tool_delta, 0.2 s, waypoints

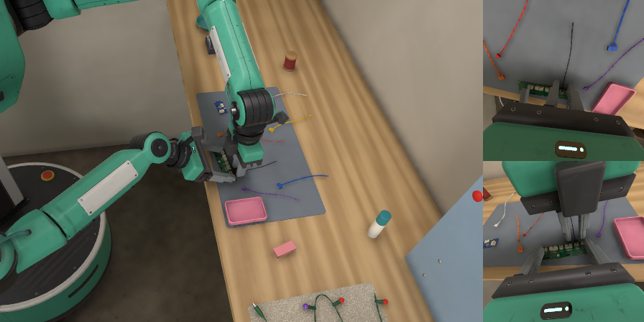R 43 854 647, 80 54 28, 33 0 -94, 85. L 82 850 632, -4 100 -1, 34 0 -94, 18. Camera 870, 8 79 61, 99 -10 0

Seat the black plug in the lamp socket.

R493500505500498501499 L506500498500503499500
